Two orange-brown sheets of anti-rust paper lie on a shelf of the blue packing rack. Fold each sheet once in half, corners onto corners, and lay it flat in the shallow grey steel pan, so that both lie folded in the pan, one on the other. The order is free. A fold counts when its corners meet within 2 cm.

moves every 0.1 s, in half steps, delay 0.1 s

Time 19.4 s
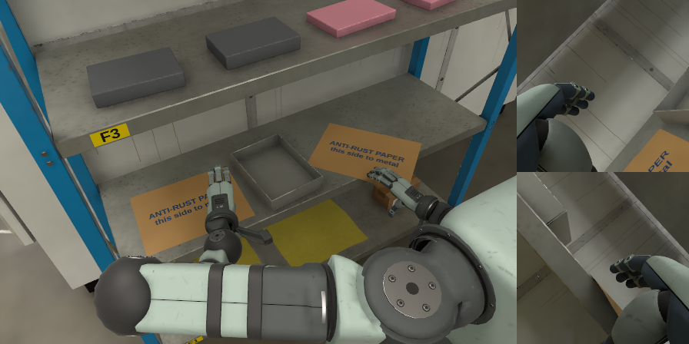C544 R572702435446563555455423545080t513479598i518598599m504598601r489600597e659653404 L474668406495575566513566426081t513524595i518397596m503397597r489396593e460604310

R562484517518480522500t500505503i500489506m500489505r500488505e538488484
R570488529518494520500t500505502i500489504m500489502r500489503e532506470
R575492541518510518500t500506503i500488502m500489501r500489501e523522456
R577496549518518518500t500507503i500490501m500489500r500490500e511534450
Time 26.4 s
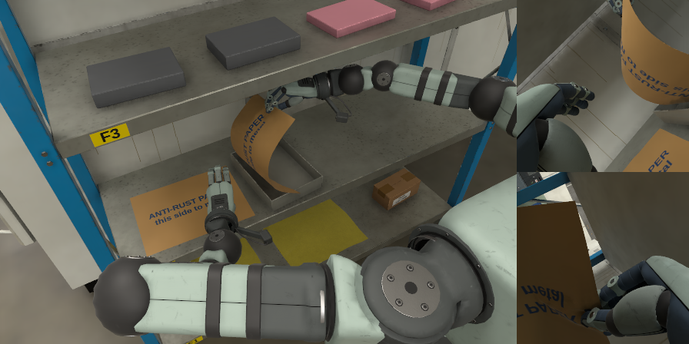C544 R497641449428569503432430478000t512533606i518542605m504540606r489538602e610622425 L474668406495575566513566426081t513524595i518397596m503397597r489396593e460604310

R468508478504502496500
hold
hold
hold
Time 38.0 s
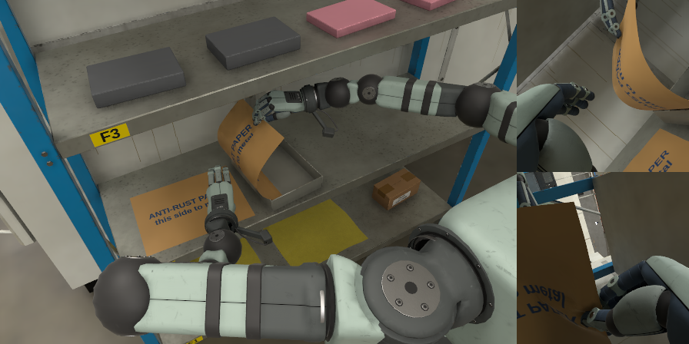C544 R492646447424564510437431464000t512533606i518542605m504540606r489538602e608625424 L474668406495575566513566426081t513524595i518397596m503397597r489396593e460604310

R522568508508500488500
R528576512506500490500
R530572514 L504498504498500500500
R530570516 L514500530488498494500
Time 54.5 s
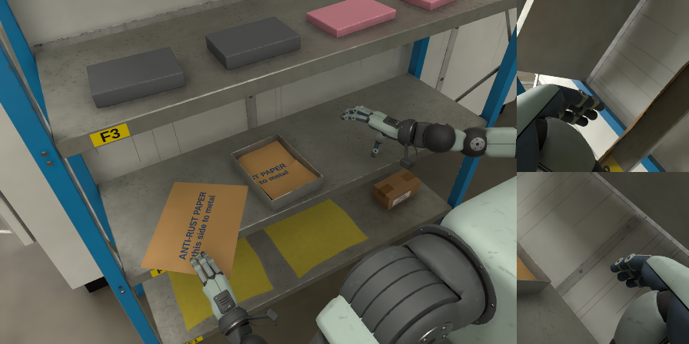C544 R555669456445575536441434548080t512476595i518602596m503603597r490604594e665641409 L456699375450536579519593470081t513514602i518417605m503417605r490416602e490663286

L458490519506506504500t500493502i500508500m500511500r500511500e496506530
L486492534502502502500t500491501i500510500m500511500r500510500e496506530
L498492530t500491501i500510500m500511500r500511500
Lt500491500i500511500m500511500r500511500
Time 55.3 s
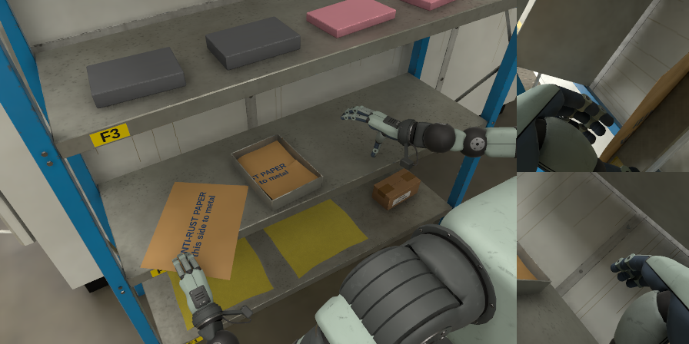C544 R555669456445575536441434548080t512476595i518602596m503603597r490604594e665641409 L449697381452531582515595473039t513491604i518439605m503440605r490440602e489664292

Lt500489500
Lt500497500i500503500m500502500r500501500
Lt500493499i500506499m500503500
Lt500499500i500502500m500502500r500502500
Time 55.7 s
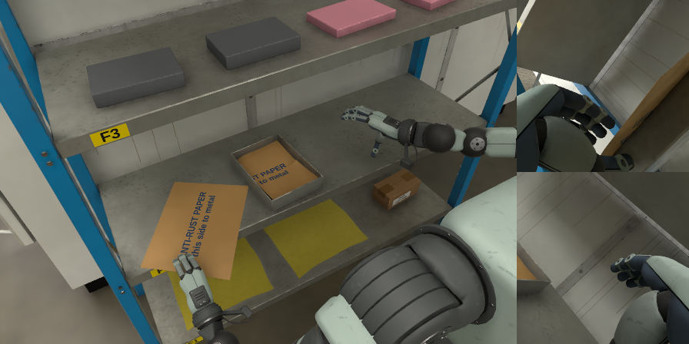C544 R555669456445575536441434548080t512476595i518602596m503603597r490604594e665641409 L449697381452531582515595473028t513483604i518443605m503442605r490441602e489664292

Lt500496500i500504500m500504500r500505500
Lt500497500m500504500
Lt500496500i500504500m500505500r500505500
Lt500496500i500504500m500505500r500505500
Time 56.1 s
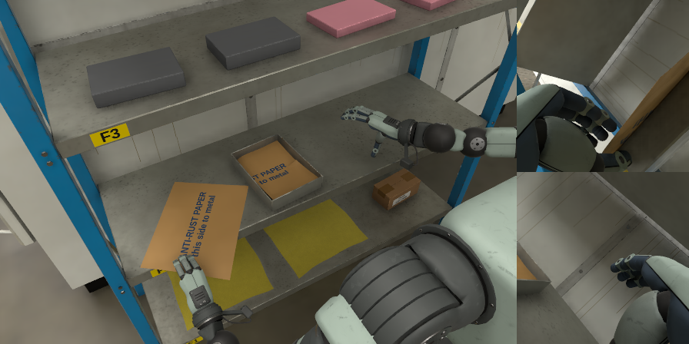C544 R555669456445575536441434548080t512476595i518602596m503603597r490604594e665641409 L449697380452531582515595473019t513478604i518447605m503447605r490446602e489664292

Lt500496500i500504500m500505500r500505500
Lt500496500i500505500m500505500r500505500
Lt500496500i500505500m500505500r500505500
Lt500496500i500505500m500505500r500505500
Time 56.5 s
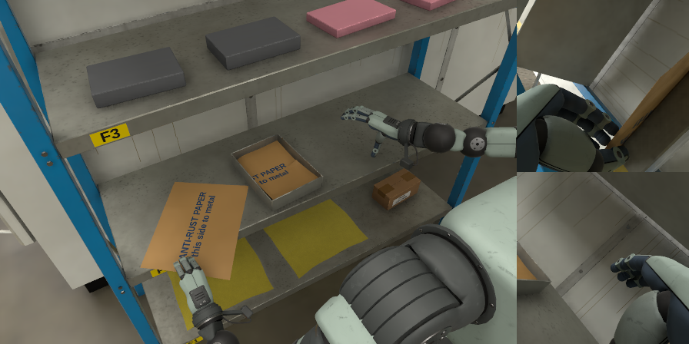C544 R555669456445575536441434548080t512476595i518602596m503603597r490604594e665641409 L449697381452531582515595473009t513474604i518452605m503453605r490452602e489664292

Lt500496500i500505500m500505500r500505500
Lt500496500i500505499m500505500r500505500
Lt500496500i500505499m500505500r500505500
Lt500496500i500505499m500504500r500505500
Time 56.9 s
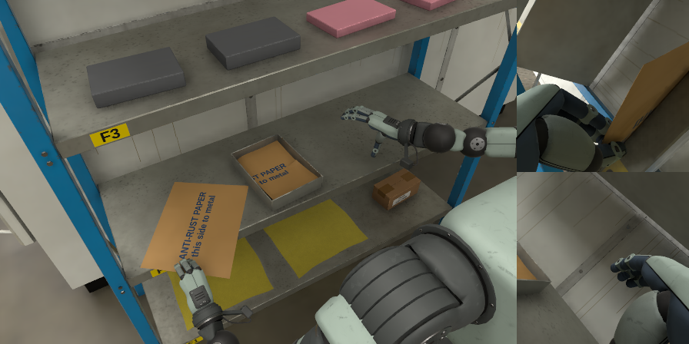C544 R555669456445575536441434548080t512476595i518602596m503603597r490604594e665641409 L449697381452531582515595473000t513469604i518458605m503459606r490459602e489664292

Lt500495500
Lt500494500
Lt500495499i500501499
Lt500493498i499504499m500503499
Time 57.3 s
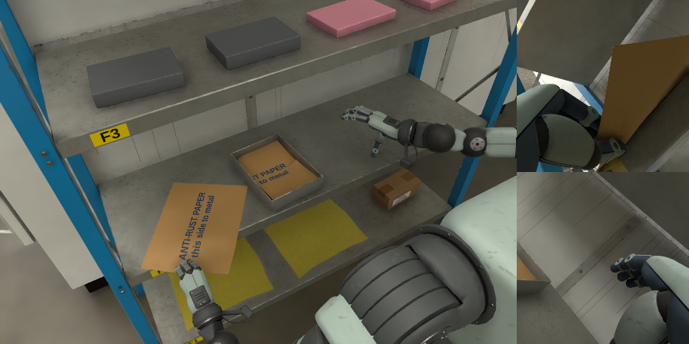C544 R555669456445575536441434548080t512476595i518602596m503603597r490604594e665641409 L449697381452531582515595473000t513469606i518458605m503460606r490462602e489664292

hold
hold
hold
hold
L498470504494510502500
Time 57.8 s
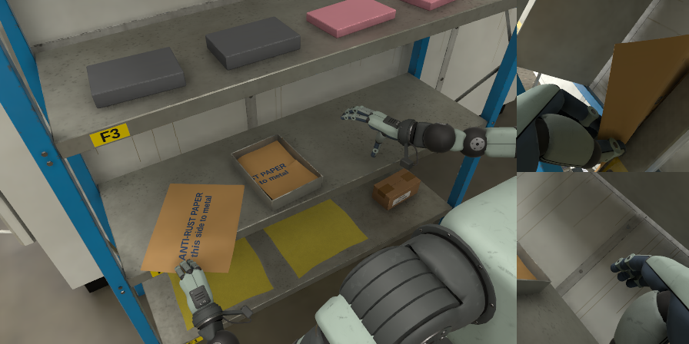C544 R555669456445575536441434548080t512476595i518602596m503603597r490604594e665641409 L449697381452531582515595473000t513469606i518458605m503461606r490462602e489664292

L498440510488518502500
L500428512488520502500
L502426512486520504500
L506418516486518506500
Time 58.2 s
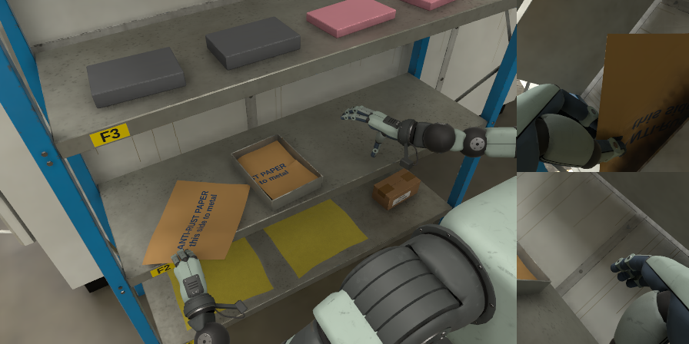C544 R555669456445575536441434548080t512476595i518602596m503603597r490604594e665641409 L449685383462537585510593464000t513469606i518458605m503461606r490462602e476648285

L510412520484516506500
L516404526484514506500e464410480
L522400530482512508500e472410480
L528400534482514508500
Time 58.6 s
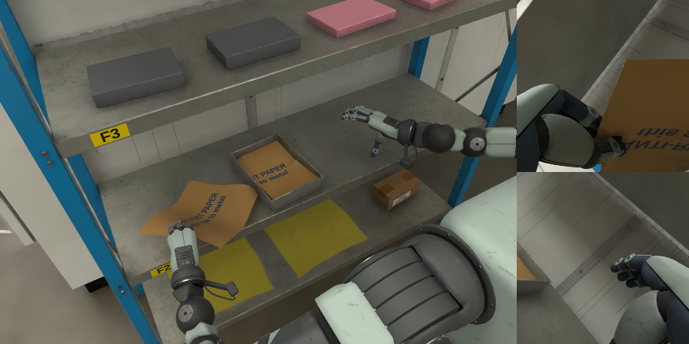C544 R555669456445575536441434548080t512476595i518602596m503603597r490604594e665641409 L452663389470547583500587450000t513469605i518458605m503461606r490462602e467628281

L528402538486516506500
L519416542490518504500
L511430544492520504500
L507438550494522504500
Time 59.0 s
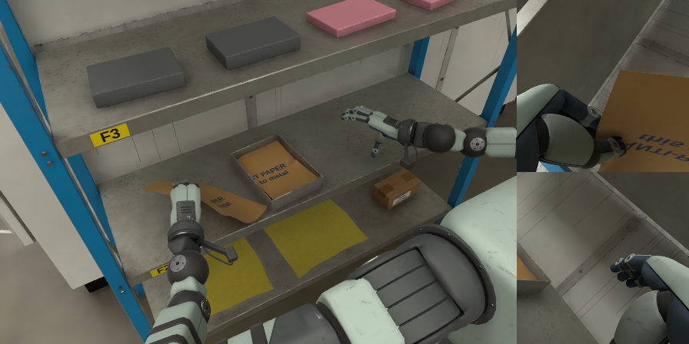C544 R555669456445575536441434548080t512476595i518602596m503603597r490604594e665641409 L457645399479554582490582444000t513469605i518458605m503461606r490462602e465617281

L503444554496524502500e490502532
L501450560500526500500
L501454560500524500500
L502474536500516500500
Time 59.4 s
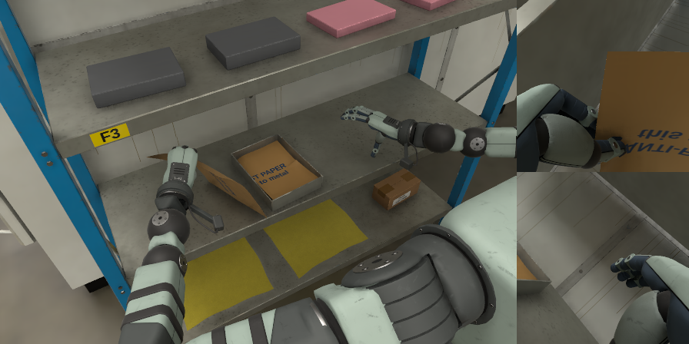C544 R555669456445575536441434548080t512476595i518602596m503603597r490604594e665641409 L458636410492555583480581445000t513469605i518458605m503461606r490462602e463619289

L502488510
hold
hold
hold
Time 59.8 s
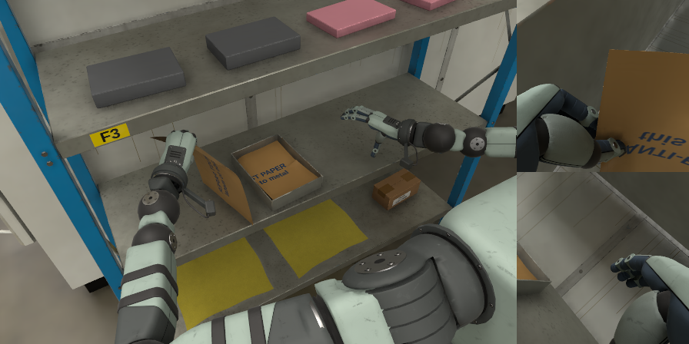C544 R555669456445575536441434547080t512476595i518602596m503603597r490604594e665641409 L458634413496555584478581446000t513469605i518458605m503461606r490462602e462620291

hold
hold
hold
hold
L500498502500502500500
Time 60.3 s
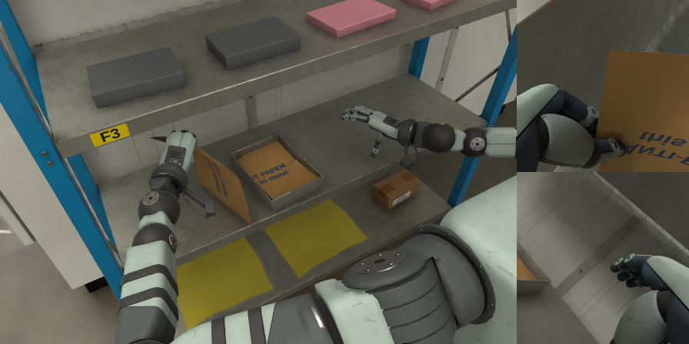C544 R555669456445575536441434548080t512476595i518602596m503603597r490604594e665641409 L458634413496555584478581446000t513469605i518458605m503461606r490462602e462620291

L496494514504514504500
L494490530508526508500
L499490540510532508500
L511490546508534508500
